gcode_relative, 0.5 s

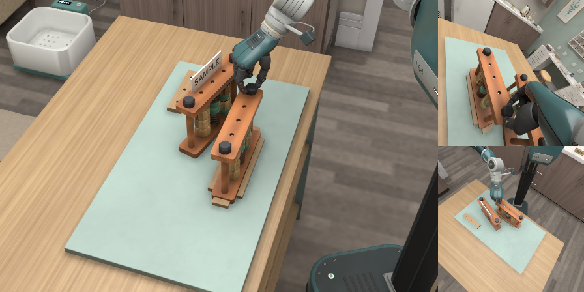R 396 -228 194, 0 0 -100, 97 22 0, 12, tips 12 28 125, 17 65 125, 6 45 70, -10 42 62, -21 40 56. Base. Camera 671 771 1064, -13 -68 -72, -98 20 0

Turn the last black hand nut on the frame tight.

G91 G1 X0.0 Y0.0 Z0.0 A0.0 B0.0 C0.0 S19.1
M100 (thumb) -4.6 -14.9 3.0
M100 (index) 0.4 15.5 3.0
